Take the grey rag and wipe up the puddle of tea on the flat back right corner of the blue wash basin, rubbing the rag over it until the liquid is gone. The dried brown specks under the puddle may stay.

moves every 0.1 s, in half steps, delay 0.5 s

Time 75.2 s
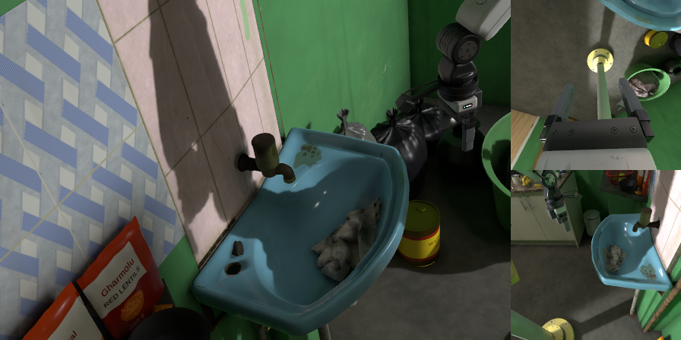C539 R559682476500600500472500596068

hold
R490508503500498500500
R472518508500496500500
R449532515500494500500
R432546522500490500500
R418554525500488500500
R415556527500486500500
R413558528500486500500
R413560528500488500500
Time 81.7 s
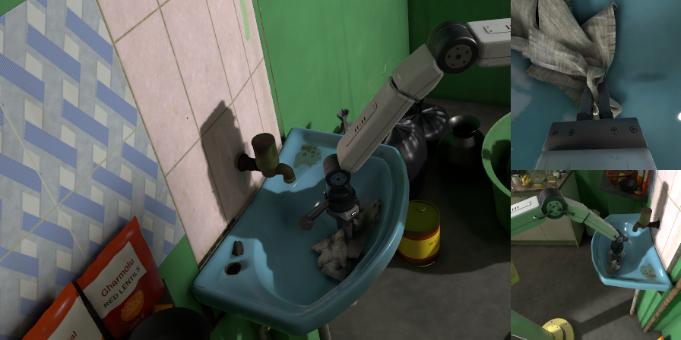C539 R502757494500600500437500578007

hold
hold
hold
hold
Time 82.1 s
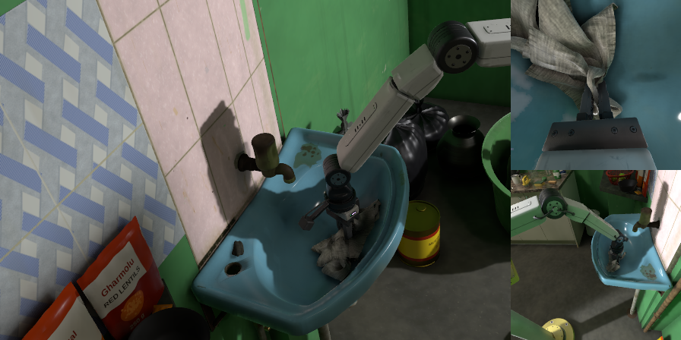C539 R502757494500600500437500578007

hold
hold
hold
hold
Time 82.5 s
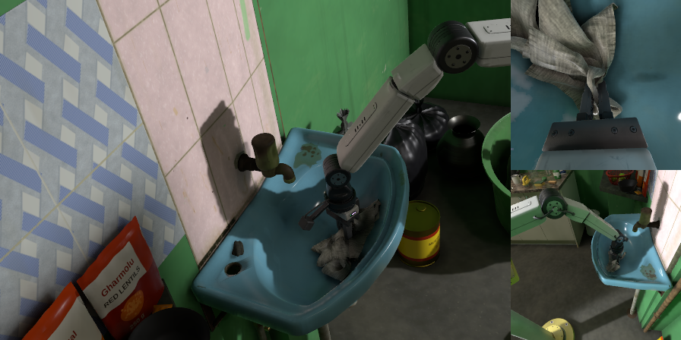C539 R502757494500600500437500578007

hold
hold
hold
hold
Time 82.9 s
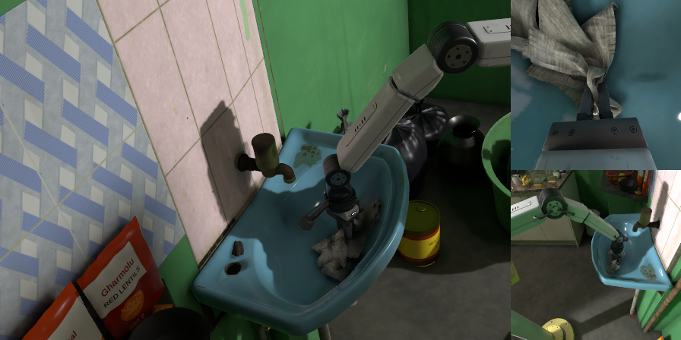C539 R502757494500600500437500578007

hold
hold
R499480503501500502500
R498454505
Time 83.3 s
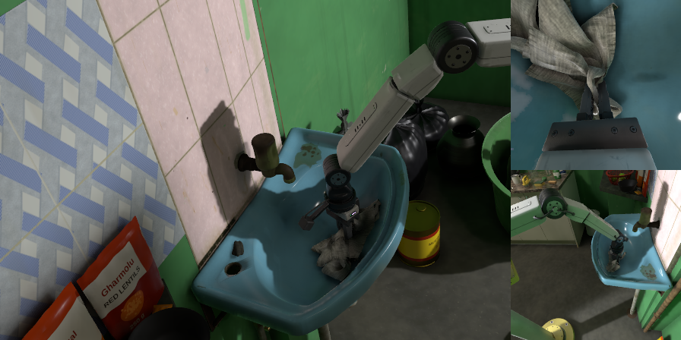C539 R502757494500600500437500578007

R496424509502500504500
R495404512503500505495
R493392513502500508500
R494390514501500506500
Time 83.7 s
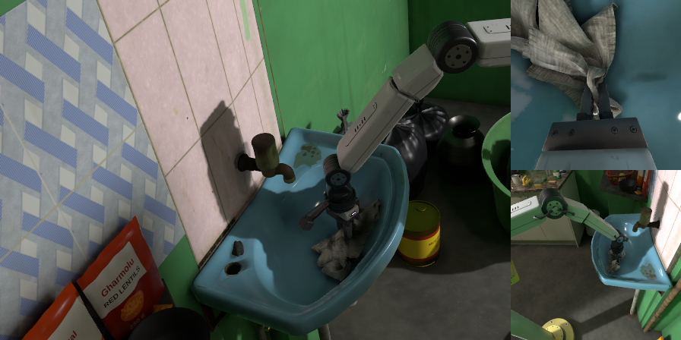C539 R502757494500600500437500578007

R492392520501500506500
R490394528503500505500
R486400541504500507500
R482408555502500508500
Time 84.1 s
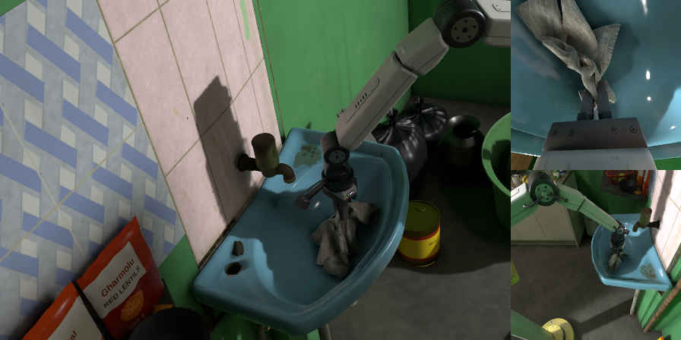C539 R501737497496600501437496578005

R476424571502500508500
R473438586502500508500
R470456597502500508500
R467474601502500508500
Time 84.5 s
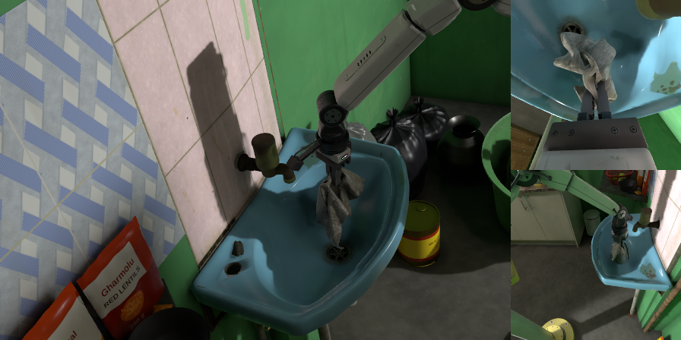C539 R499714503491600503438492578005

R466492604504500507500
R467508601504500507500
R475544581
R482578557502500504500
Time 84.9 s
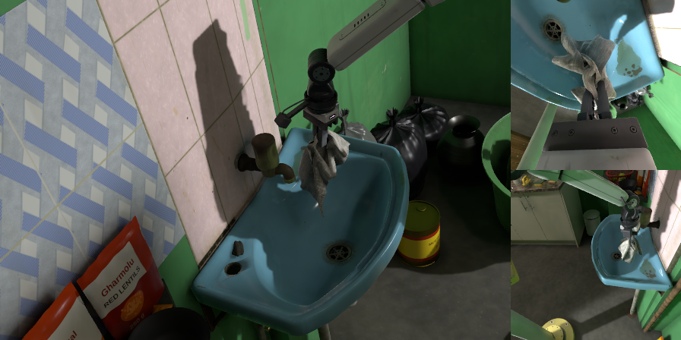C539 R494701518486599504438488578005

R491598530
R497598511
R500584500
R499566498
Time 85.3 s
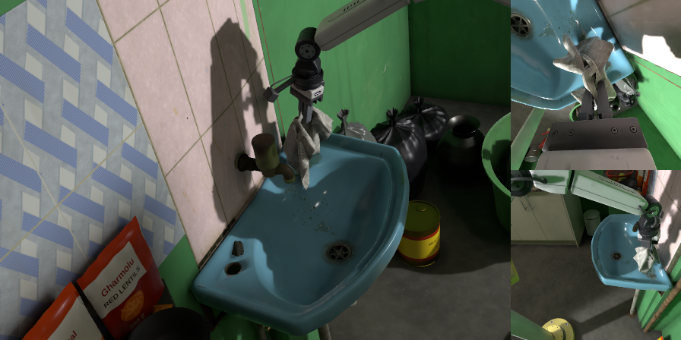C539 R488701539481598505439484577005

R499548498
R500536500
R502522499
hold
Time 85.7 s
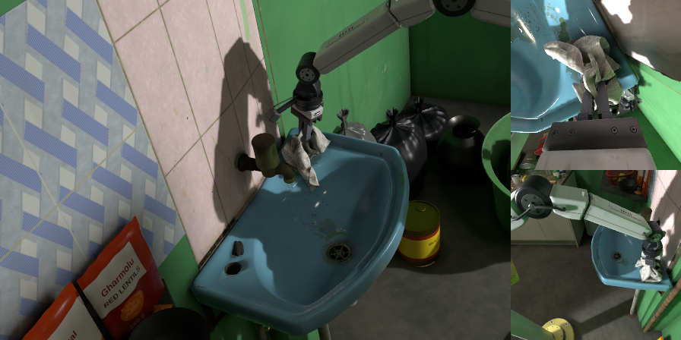C539 R486721545480598506439483577005

hold
hold
hold
hold
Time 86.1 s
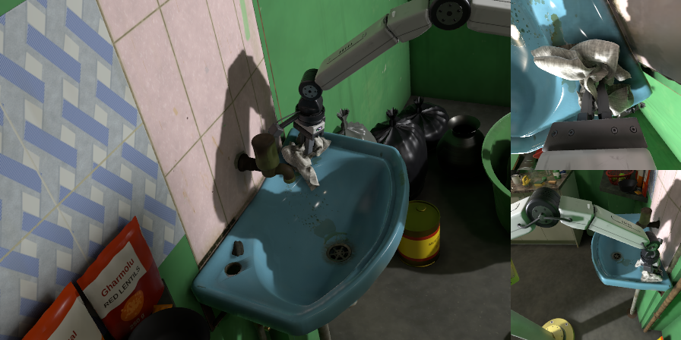C539 R486730544480598506439483577005

hold
hold
hold
hold
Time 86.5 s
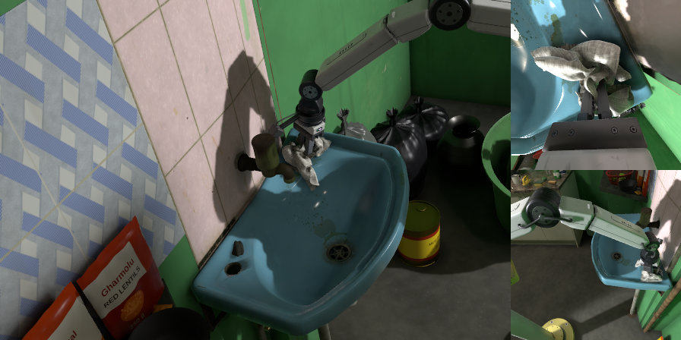C539 R486730544480598506439482577005

hold
hold
hold
hold
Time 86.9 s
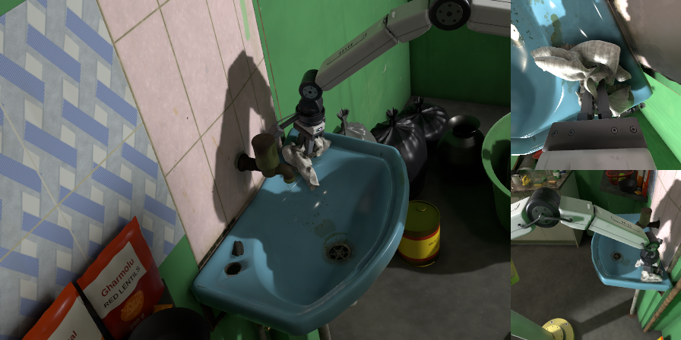C539 R486730544480598506439482577005

hold
hold
hold
hold
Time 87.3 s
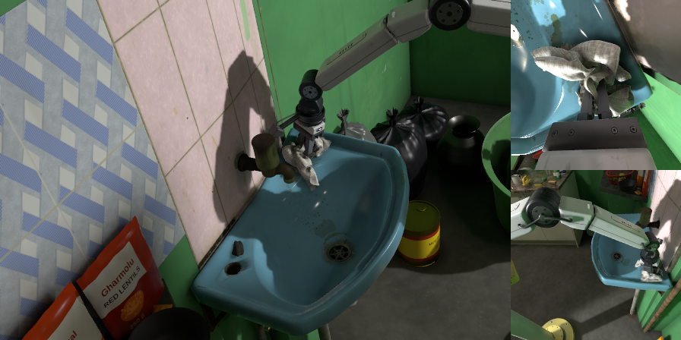C539 R486730544480598506439482577005

hold
hold
hold
hold
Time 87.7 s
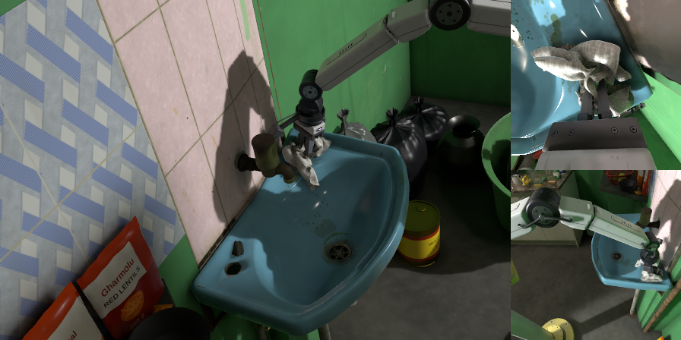C539 R486730544480598506439482577005

hold
hold
hold
hold
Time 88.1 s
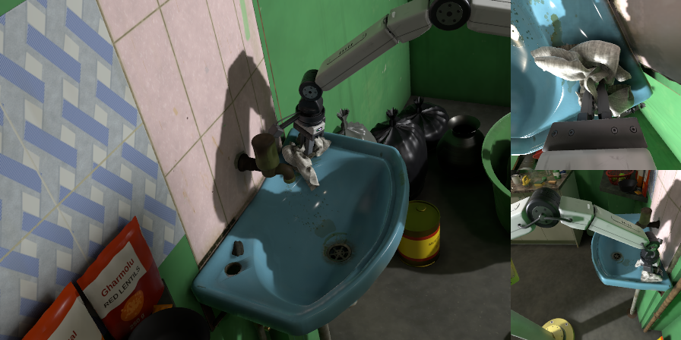C539 R486730544480598506439482577005

hold
R504510495
R510508481
R520506469497500499500
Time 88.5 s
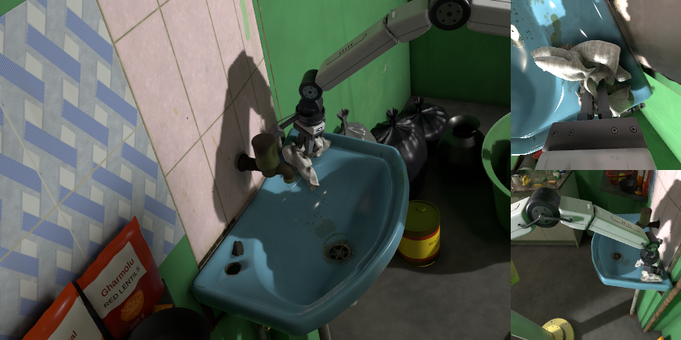C539 R486730544480598506439482577005

R535506489
R544504520501500497500
R530504548
R501506558
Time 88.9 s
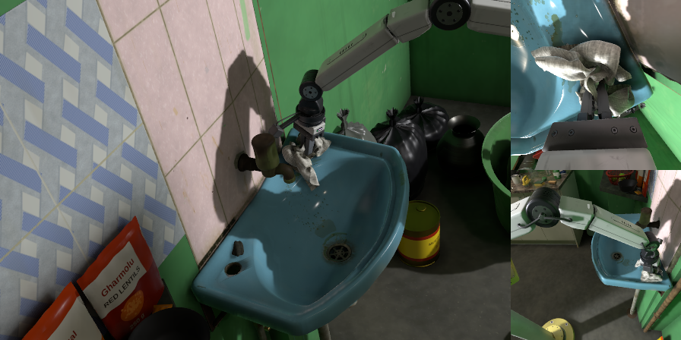C539 R486730544479598506439482577005

R472506551502500499500
R455506539
R452506507
R457508475500500500500
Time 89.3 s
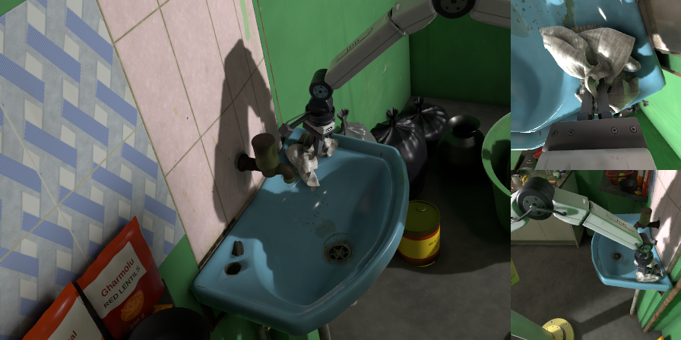C539 R493730546480598506439483577005

R465508446498500501500
R474506434
R487504432496500500500
R503504437
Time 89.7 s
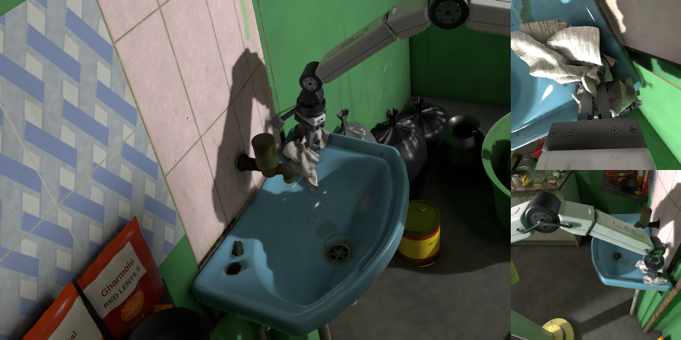C539 R486729553480598506439482577005

R531504464
R554502494
R556502529502500499500
R544502549
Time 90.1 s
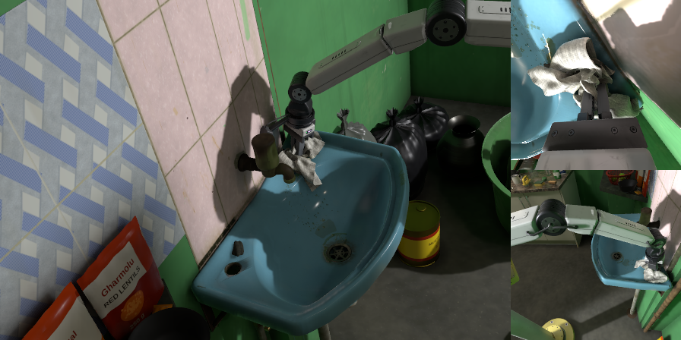C539 R479730542480598506439483577005

R522502563
R502504564504500498500
R479504541
R463504506
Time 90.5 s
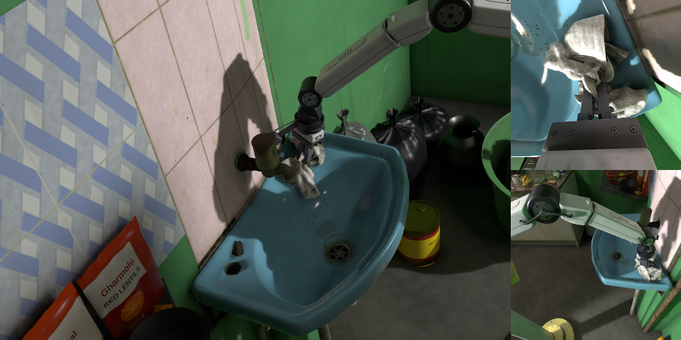C539 R486730537479598505439484578005

R468504469498500501500
R485504447
R513504448
R539504466
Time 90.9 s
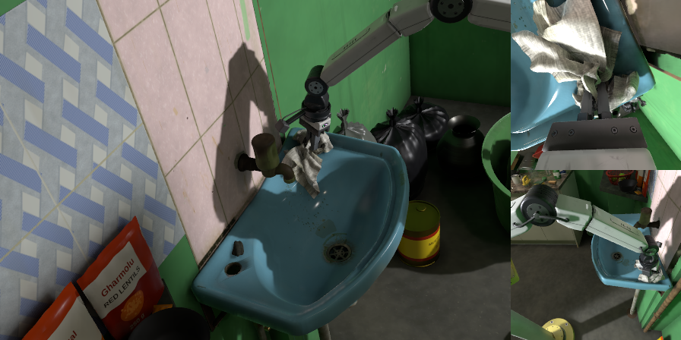C539 R489730549480598506439483577005

R550504501499500498500
R547502534
R526502554501500497500
R499504559
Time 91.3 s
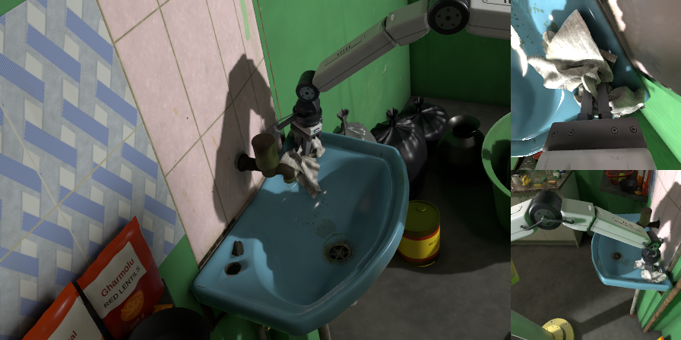C539 R484730543479598506439482577005

R472504551502500499500
R453504539
R450506508
R457510475
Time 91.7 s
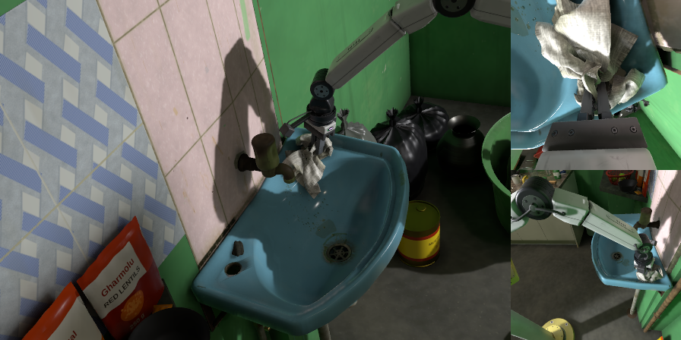C539 R493730545480598506439483578005

R464510449498500501500
R470504434
R475504432
R476506429497500499500
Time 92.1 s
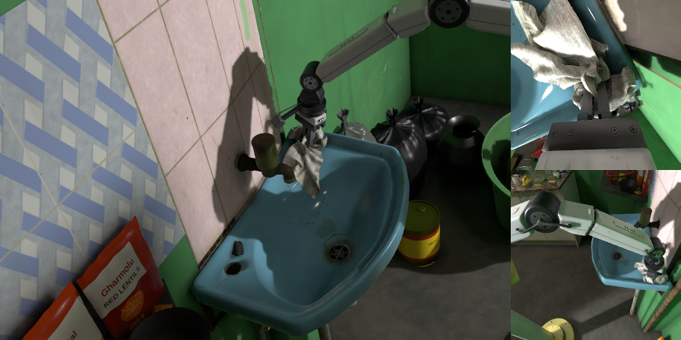C539 R485729553480598506439483577005

R479506430496500500500
R481506429
R499506433
R522510439497500499500
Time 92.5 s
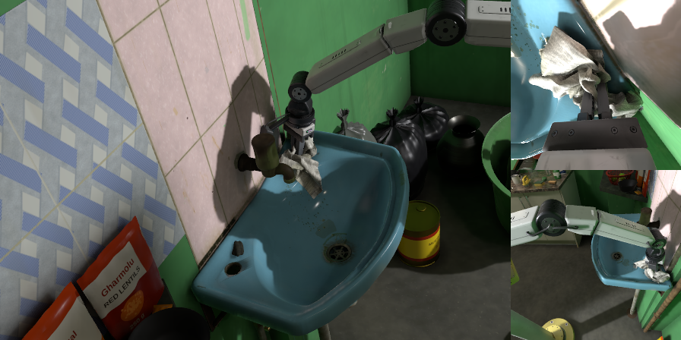C539 R478730541480598506439483577005

R541520449498500496500
R551532460499500494500
R553548468500500491500
R544556472503500492500
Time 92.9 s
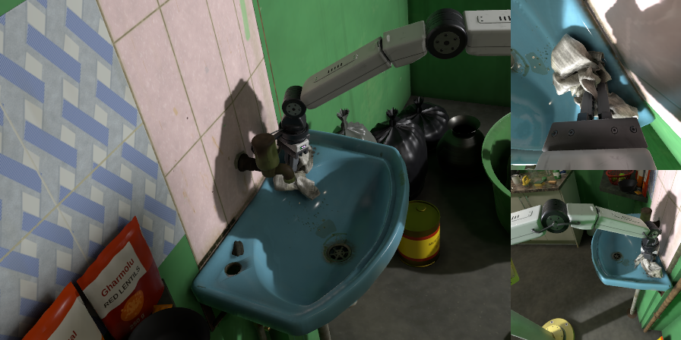C539 R475731527480598504439484578005

R535560468503500494500
R527562461503500496500
R517554450503500496500
R508540437
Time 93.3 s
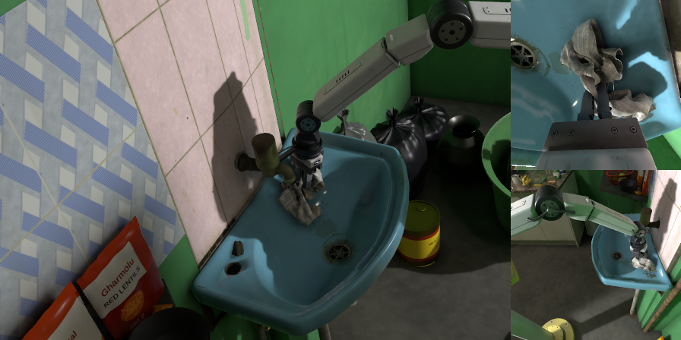C539 R485737517483599503439487578005

R511526431500500496500
R523516427496500493500
R534506428495500491500
R543502432494500489500
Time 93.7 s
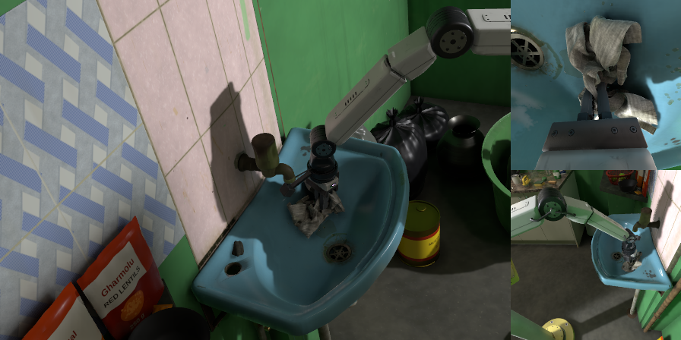C539 R491749511487599505438488578005

R544502445496500488500
R537500458497500490500
R523500474497500495500
R509500491
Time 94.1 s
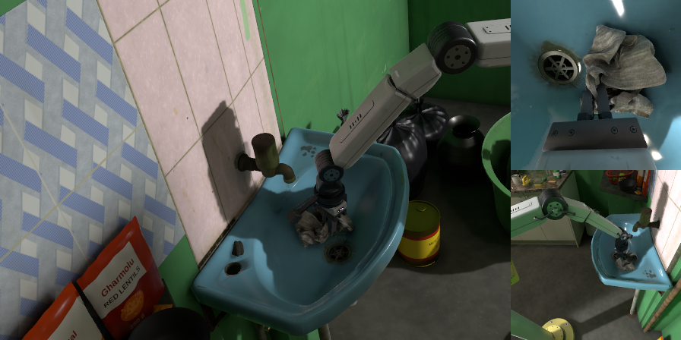C539 R494754496491599504438491578005

hold
hold
R500500500500500500540
R500500500500500500540
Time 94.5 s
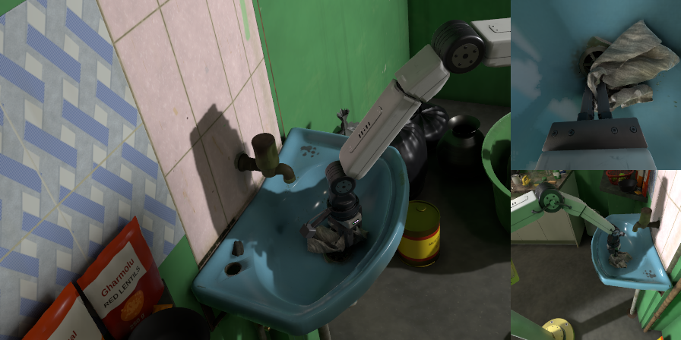C539 R503754485498600501437497578005

R500500500500500500540
R500500500500500500529
hold
hold
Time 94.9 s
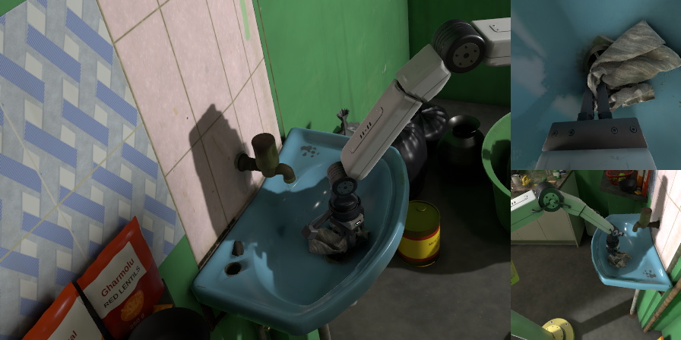C539 R503754484498600501437498578017

R498498501
R498484501
R500464500
R500442500
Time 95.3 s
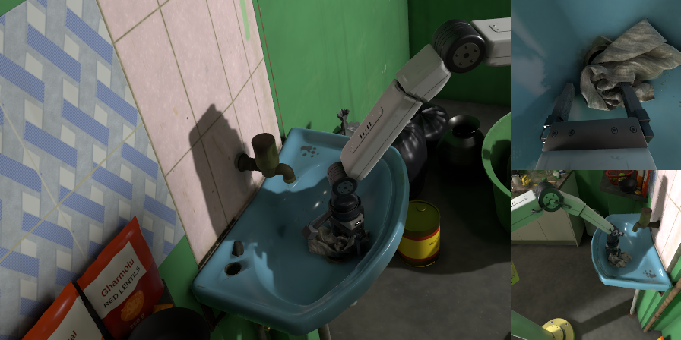C539 R503754484498600501437498578068

R502426499
R504418498
R509416495
R515414494
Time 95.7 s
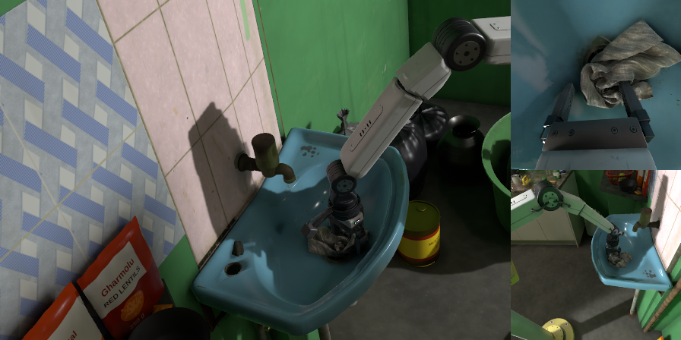C539 R503752484498600501437498578068

R522410491
R529408487
R535408484
R537412485
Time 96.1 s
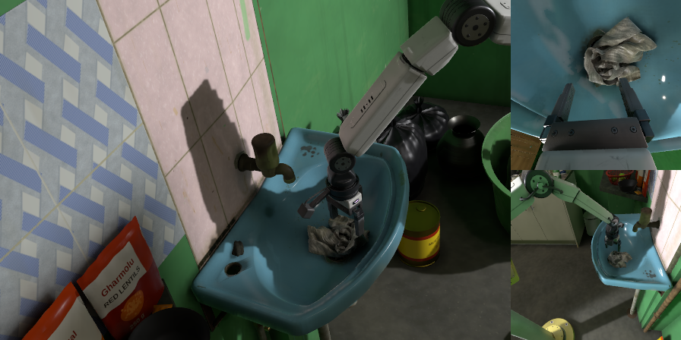C539 R503736484498600501437498578068

R536418483
R531436486
R522454491
R512476496
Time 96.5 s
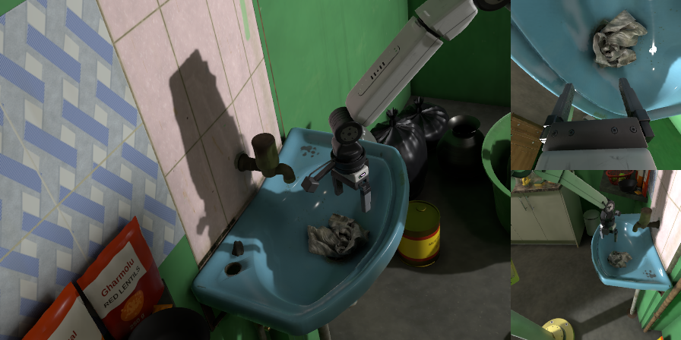C539 R509717482498600501437498578068

R504490498
hold
hold
hold
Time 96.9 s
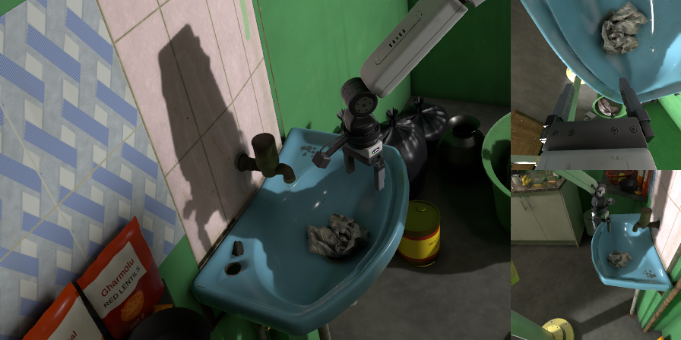C539 R516700479498600501437498578068

hold
hold
hold
hold
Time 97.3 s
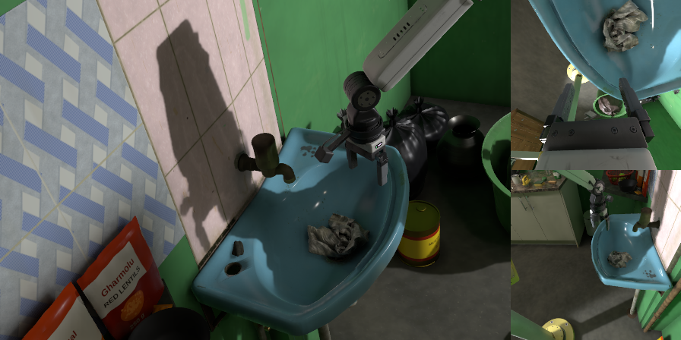C539 R517699478498600501437498578068

hold
hold
hold
hold
